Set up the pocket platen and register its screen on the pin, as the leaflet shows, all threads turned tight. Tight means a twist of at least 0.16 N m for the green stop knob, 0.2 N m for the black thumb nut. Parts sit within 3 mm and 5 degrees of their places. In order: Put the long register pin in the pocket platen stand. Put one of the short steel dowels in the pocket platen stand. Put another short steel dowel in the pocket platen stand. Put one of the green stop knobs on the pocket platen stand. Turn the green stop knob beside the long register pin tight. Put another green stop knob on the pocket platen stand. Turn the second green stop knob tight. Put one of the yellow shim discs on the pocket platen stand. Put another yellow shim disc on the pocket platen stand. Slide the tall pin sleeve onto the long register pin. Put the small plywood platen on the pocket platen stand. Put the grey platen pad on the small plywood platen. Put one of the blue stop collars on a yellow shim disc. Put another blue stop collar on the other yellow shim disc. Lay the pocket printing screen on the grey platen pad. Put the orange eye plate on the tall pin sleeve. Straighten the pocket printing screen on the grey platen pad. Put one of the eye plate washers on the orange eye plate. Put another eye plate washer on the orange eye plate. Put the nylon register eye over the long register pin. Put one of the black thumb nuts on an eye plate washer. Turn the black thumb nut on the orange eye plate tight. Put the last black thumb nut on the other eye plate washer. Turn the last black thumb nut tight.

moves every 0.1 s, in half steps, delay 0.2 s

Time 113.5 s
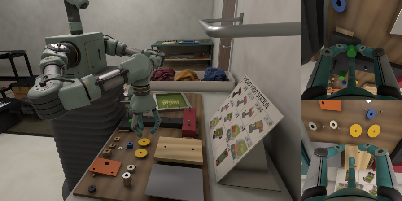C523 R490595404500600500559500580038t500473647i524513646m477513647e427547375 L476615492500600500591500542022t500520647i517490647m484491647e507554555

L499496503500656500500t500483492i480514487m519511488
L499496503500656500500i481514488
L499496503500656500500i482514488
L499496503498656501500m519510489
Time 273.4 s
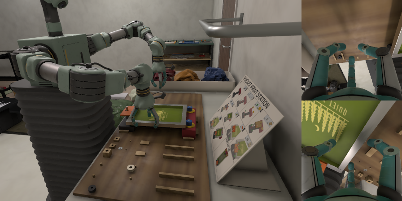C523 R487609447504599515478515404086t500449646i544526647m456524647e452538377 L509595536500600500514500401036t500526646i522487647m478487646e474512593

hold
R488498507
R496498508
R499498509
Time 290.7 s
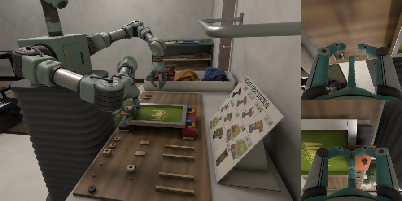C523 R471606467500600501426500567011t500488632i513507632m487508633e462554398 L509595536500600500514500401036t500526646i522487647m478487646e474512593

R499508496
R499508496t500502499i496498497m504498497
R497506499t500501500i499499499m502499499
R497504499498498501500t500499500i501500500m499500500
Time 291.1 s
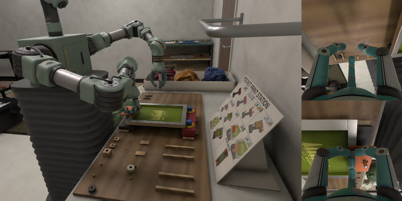C523 R471607467500600501426500567011t500489632i512508632m487508634e462555398 L509595536500600500514500401036t500526646i522487647m478487646e474512593

Rt500497500i502501500m498501500
Rt500496500i504502500m497502500
Rt500495500i505503500m496503500
Rt500493500m494503500
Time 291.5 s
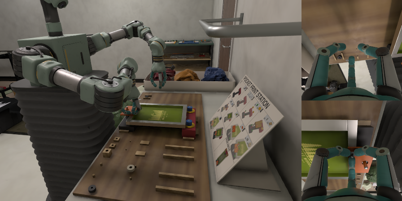C523 R471608467500600500425500567015t500486632i514508632m486509633e462555398 L509595536500600500514500401036t500526646i522487647m478487646e474512593

Rm494503499
hold
Rm499500500 Lt500500501i501499500m499500501
Rm502499500 Lt500508503i507495502m492496503
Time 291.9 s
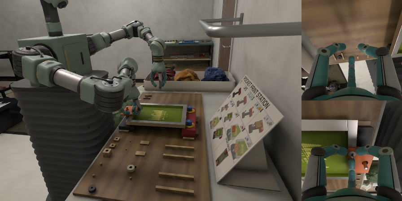C523 R471608467500600500425500566027t500479632i518511632m480512632e462555398 L509595536500600500514500401036t500526646i522487647m478487646e474512593

Lt500526505i523487504m477487505
Lt500543502i537479502m462478502
Lt500542498i540477497m461477497
Lt500529495m473484495
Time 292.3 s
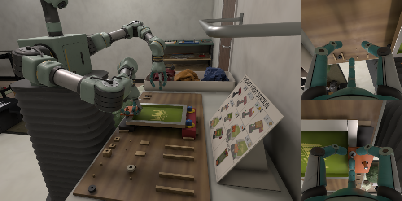C523 R471608467500600500425500566026t500479632i518511632m481511632e462555398 L509595536500600500514500401086t500552651i543475651m456475652e474512593

Li514492496
Lt500506498
hold
hold
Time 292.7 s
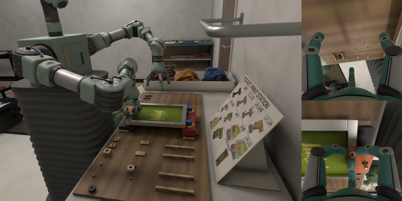C523 R471608467500600500425500566026t500479632i518511632m482511632e462555398 L509595536500600500514500401142t500581647i570460647m430459647e474512593

R497490499 L492498501500498500500
R497480497 L485502505500494500500t500494500i497502500m503502500
R498462494 L471508515500488500500t500487500i490506500m510506500
R498446490 L458516524500482500500t500488500i490506500m510506500
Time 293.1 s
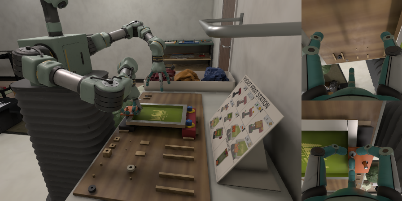C523 R471607467500600500425500566026t500479632i518511632m482511632e462555398 L508595536500600500515500401142t500581647i570460647m430460647e474512593

R501434474 L442524534500476500500t500490500i491505499m509505499
R504430454 L432530542500470500500t500494500i491505499m509505499e462538552
R510438422 L427536544500466500500t500495500i490505500m510506500e457552556
R513450395 L425540544500464500500t500495500i490506500m510506500
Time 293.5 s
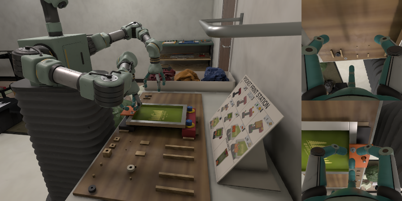C523 R471598464500600500425500566026t500479632i518511632m482511632e462548395 L501599541500600500526500403115t500566647i557467647m444467647e470515600

R517464372 L425542544500464500500t500494500i489506500m511506500
R520476361 L425544544500464500500t500493500i490506500m510506500
R519486355 L427546544500464500500t500492500i490506498m510506498
R521494352 L430548542500466500500t500491500i490506494m510506494e449548542
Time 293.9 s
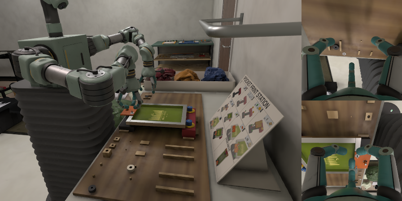C523 R474592447500600500425500566026t500479632i518511632m482511632e455543380 L490605548500600500544499410091t500559647i544475647m456474647e462523609

R521502352 L438546540500468500500t500491500i490506491m510506491e450544539
R519508355 L445542535500472500500t500492500i489507489m511507489
R517512366 L455534527500476500500t500489494i490506492m510506492
R514512382499500498500 L463528520500482500500t500488490i491505495m509505495
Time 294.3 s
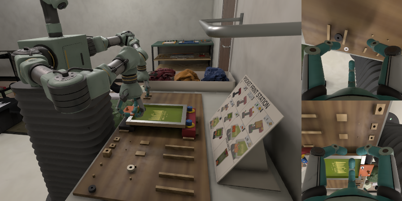C523 R478592424500600500425500566026t500479632i518511632m482511632e441540365 L480613555500600499559499419062t500548647i530483637m470483637e453530615

R512510410 L473518514500486500500t500488488i492504498m508504498
R507508438 L483512511t500488491
R502504465 L489506506t500491496
R500502483 Lt500493498
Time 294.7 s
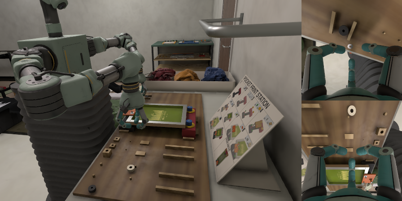C523 R480594409500600500425500566026t500479632i518511632m482511632e432539357 L475617557500600499566499425036t500532634i520488633m480488633e449532618

Lt500495499
Lt500496500
hold
hold
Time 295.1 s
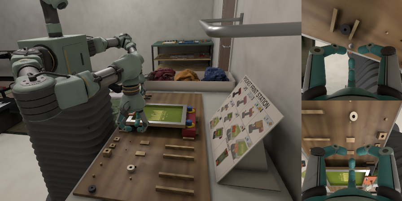C523 R481595407500600500425500566026t500479632i518511632m482511632e431539357 L475618558500600499566499425029t500523633i519489632m481489632e449533618

hold
L497504499
L496512499502498499500
L496528499
L494542502
L496546501
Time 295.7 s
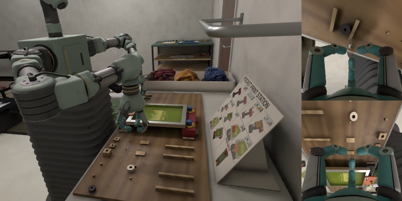C523 R481595407501600500425500566026t500479632i518511632m482511632e431539357 L475619558500600500567500426028t500523633i519489632m481489632e450533618

L496542501
L497530499500500500500
L497518499
hold
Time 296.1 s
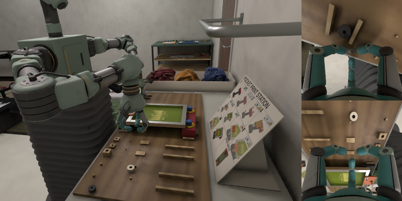C523 R481595407501600500425500566026t500479632i518511632m482511632e431539357 L474626558500600500567500426028t500523633i519489632m481489632e452536616

hold
hold
Lt500496500i496503500m504503500
hold
Lt500496500i496503500
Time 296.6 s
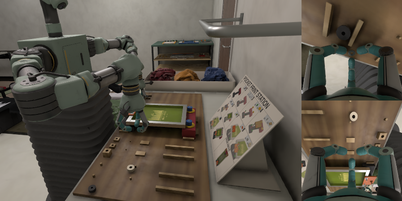C523 R481595407501600500425500566026t500479632i518511632m482511632e431539357 L474627558501600500567500426027t500522633i519489632m482489632e452536616

Lt500496500i496502500m504502500
Li496502500m504502500
Lt500496500i496502500m504502500
Lt500496500i496502500m504502500
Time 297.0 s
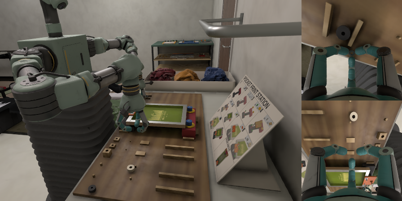C523 R481595406501600500425500566026t500479632i518511632m482511632e431539357 L474627558501600500567500426016t500517632i514492632m486492632e452536616

Lt500496500i496502500m504502500
Lt500501500i499500500m500501500
Lt500499499i497502498m503502498
Lt500497497i495503496m505503496
Lt500497498
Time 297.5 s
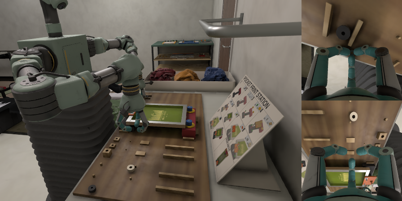C523 R481595407501600500425500566026t500479632i518511632m482511632e431539357 L474627558500600500567500426012t500515632i512494633m488493632e452536616

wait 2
L498496501
L498488501
L497470499500498500500
L499450492500494500500
L499430473500484500500
L500418449500472500500
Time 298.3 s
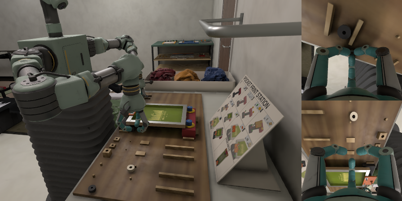C523 R481595407500600500425500566026t500479632i518511632m482511632e431539357 L474624558500600500568500426012t500515632i512494632m488494632e451535617

L501416416500454500500e568468452
L503420386500438500500
L502428361501424502500
L501436346500416500500
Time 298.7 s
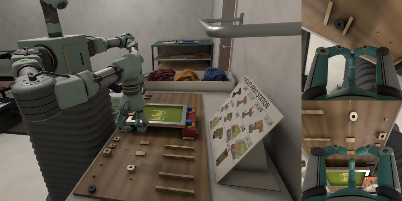C523 R481595407501600500425501566026t500479632i518511632m482511632e431539357 L475612547500600500581500442012t500515632i512494632m488494632e458531612

L498446337500412500500
L497452333500410500500
L493460330498410501500e604510330
L492466333498412501500e588514332
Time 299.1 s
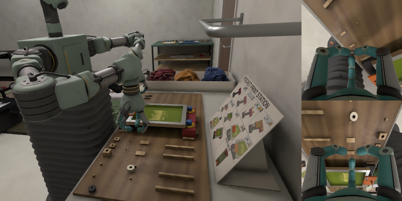C523 R481595406500600500425500566026t500479632i518511632m482511632e431539357 L476603523500600501599500483012t500515632i512494632m488494632e478530591

L491474341498416501500e569516334
L490480357498424501500
L491488382498436501500
L492494409499450498500
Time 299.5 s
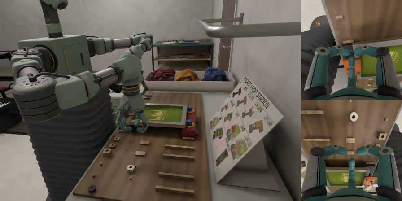C523 R481595406500600500425500566026t500479632i518511632m482511632e431539357 L475599498500600501596500528012t500515632i512494632m488494632e491531566

L493498439499466498500
L495500463499480498500
L498500482
L497500492498496501500
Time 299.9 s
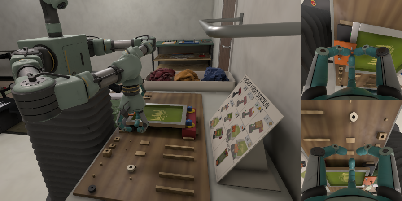C523 R481595406501600500425500566026t500479632i518511632m482511632e431539357 L474599486500600501587500549012t500515632i512494632m488494632e493534553

hold
L498498501
hold
hold
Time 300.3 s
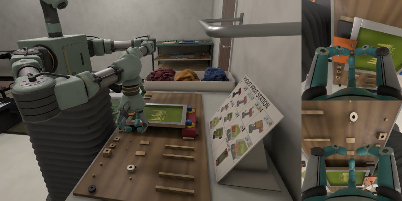C523 R481595406501600500425500566026t500479632i518511632m482511632e431539357 L474599485500600500587500550012t500515632i512494632m488494632e494535552

hold
L499498503
L499498504
hold
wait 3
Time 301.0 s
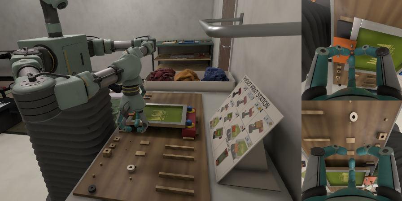C523 R481595406501600500425500566026t500479632i518511632m482511632e431539357 L474599485500600500587500550012t500515632i512494632m488494632e494535552

L499498503
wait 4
L496504501
L496510501
L496518501
L496526501
L498528501
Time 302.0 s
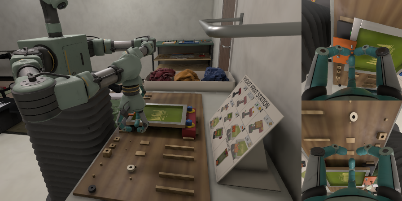C523 R481595406501600500425500566026t500479632i518511632m482511632e431539357 L474600485500600500587500550012t500515632i512494632m488494632e494536552

L498526501
L499520503
L499514503
L499508503
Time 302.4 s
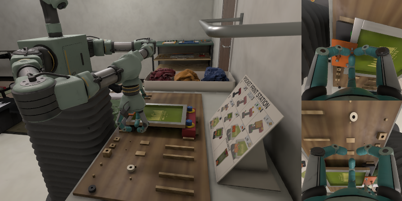C523 R481595406501600500425500566026t500479632i518511632m482511632e431539357 L474604485500600500587500550012t500515632i512494632m488494632e493539552

hold
hold
hold
hold
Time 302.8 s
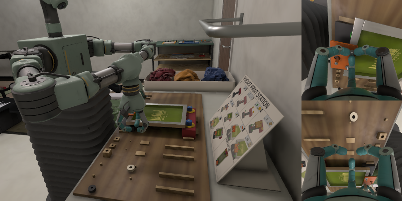C523 R481595406501600500425500566026t500479632i518511632m482511632e431539357 L474606485500600500587500550012t500515632i512494632m488494632e493539552

L499502503
L497506503
L497510503
L497510503t500498499i497502498m504501498
L497508503500498500500t500499499i499501499m501500499
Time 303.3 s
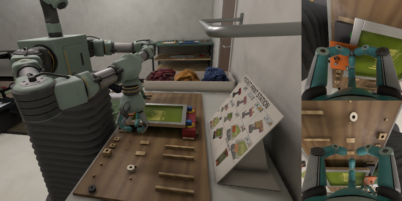C523 R481595406501600500425500566026t500479632i518511632m482511632e431539357 L474607485500600500587500550012t500515632i512494632m488494632e493540552

Lt500501500i501500500m499500500
Lt500503500i502499500m498499500
L498498501500498500500t500504500i504498500m497498500
L498498501t500505500i504497500m496497500
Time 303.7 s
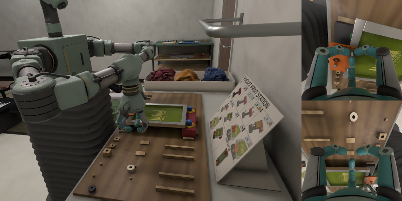C523 R481595406501600500425500566026t500479632i518511632m482511632e431539357 L474608485500600500586500551013t500516632i512494632m487493632e493541552

Lt500505500i505497500m495497500
hold
hold
Rt500500501i501500501m500500501 Li501499500
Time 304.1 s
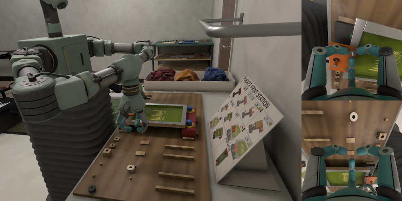C523 R481595406501600500425500566026t500479632i518511632m482511632e431539357 L474608485500600500586500551025t500522632i517490632m483490632e493541552

Rt500493506i507504506m494503506 Lt500499500
Rt500476514i523513515m478512515
Rt500457515i537522515m463521515
Rt500454508i543525507m457525507
Rt500465500i528516500m471517500
